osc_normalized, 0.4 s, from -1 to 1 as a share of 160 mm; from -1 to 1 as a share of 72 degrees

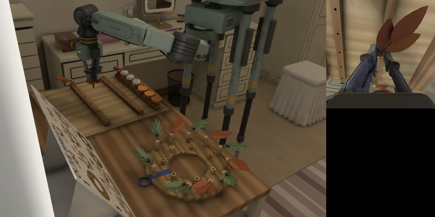R 683 -178 145, 0 0 -100, 100 -4 0, 14. Base. Camera 1293 723 672, -65 -55 -52, -67 74 5

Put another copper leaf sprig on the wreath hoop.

[0.097, 0.539, -0.001, -0.003, -0.003, 0.568, 1.00, 0.000, 0.000, 0.000]
